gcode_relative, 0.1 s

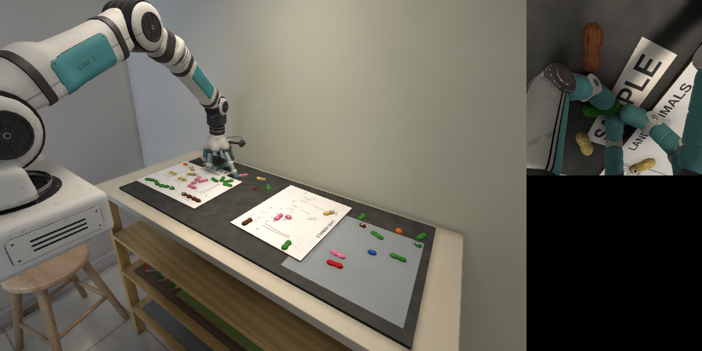R 699 168 10, 0 0 -100, -88 47 0, 12, tips 0 -13 133, 108 -35 133, 8 11 132, -9 12 133, -106 -34 135. Base. Camera -5 -543 453, 74 52 -43, 58 -81 3

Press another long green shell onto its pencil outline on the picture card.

G91 G1 X-0.9 Y-6.1 Z9.4 A0.0 B0.0 C-1.5 S9.5
